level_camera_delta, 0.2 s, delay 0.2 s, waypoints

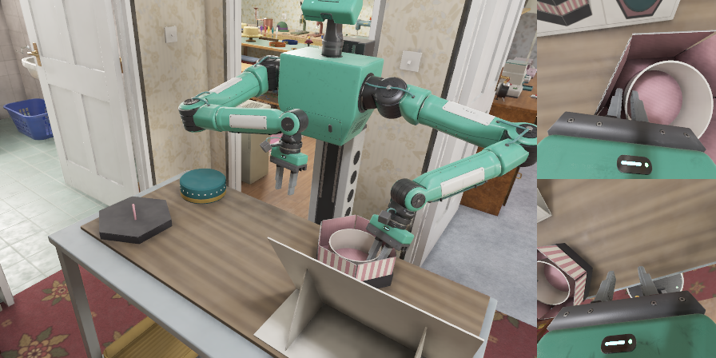R 71 582 1021, -7 99 -12, -70 4 71, 42. L 310 680 797, -34 91 -24, -57 0 82, 16. Base. Camera 753, 2 48 88, 100 -4 0

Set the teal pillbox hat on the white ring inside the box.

R471501523501500499500 L500465500500501500500 B500499500
